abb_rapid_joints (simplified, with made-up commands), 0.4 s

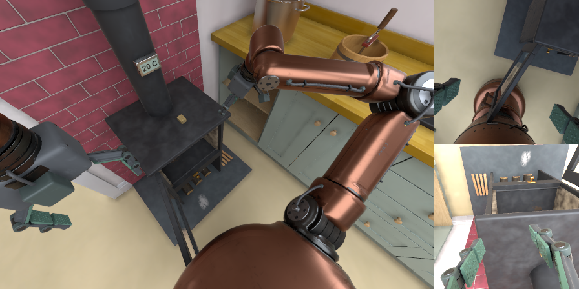R joints 49 116 -4 126 114 -78 32, 587 -387 909, 34 8 -94, -23 97 0, 77. L joints 153 61 -94 92 -47 100 -117, 507 64 1035, 0 0 -100, 0 -100 0, 138. Torso joints 113. Camera 287 -47 1380, 37 -35 -86, -69 -73 0
T_ROB_R: MoveAbsJ [48.8,116.0,-4.1,126.2,113.8,-77.7,32.2], v10, fine, tool0;
T_ROB_R: g_MoveTo 77.3;
T_ROB_L: MoveAbsJ [152.7,60.6,-94.1,92.0,-47.0,99.8,-116.9], v10, fine, tool0;
T_ROB_L: g_MoveTo 138.0;
Set_torso [112.8];

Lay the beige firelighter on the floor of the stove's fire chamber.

T_ROB_R: MoveAbsJ [61.4,92.2,-14.9,132.9,84.4,-84.2,51.5], v300, fine, tool0;
T_ROB_R: g_MoveTo 66.2;
T_ROB_L: MoveAbsJ [152.7,60.7,-94.1,92.1,-46.9,99.9,-116.9], v10, fine, tool0;
